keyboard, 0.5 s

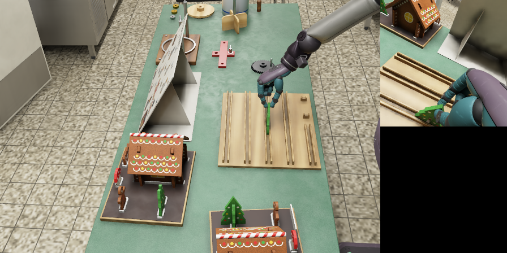R 205 943 1214, -3 97 -25, -99 0 10, 0, tips 15 38 124, 16 57 125, 6 44 69, -10 40 62, -21 39 56. Base. Camera 1058, -4 64 76, 100 6 0

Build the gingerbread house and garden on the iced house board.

> r23 middle 0 0 -3 ring 0 1 -2
